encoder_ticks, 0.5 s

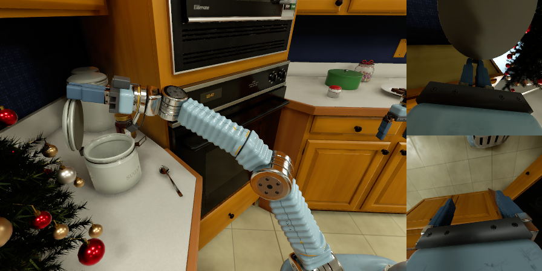R joints -22 10 2 67 -20 110 18, 425 -202 926, 0 0 -100, 0 100 0, 94. L joints 14 10 -54 45 -88 41 75, 176 827 1184, -31 92 25, -95 -32 0, 12. Torso joints 245. Camera -270 540 1335, 86 0 -51, 0 -100 0
1799,2162,2074,2813,1822,3301,2258,94,2208,2162,1430,2557,1048,2512,2900,12,245

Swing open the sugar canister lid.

1799,2162,2074,2812,1822,3302,2258,94,2344,2223,1414,2505,1098,2426,2964,11,245
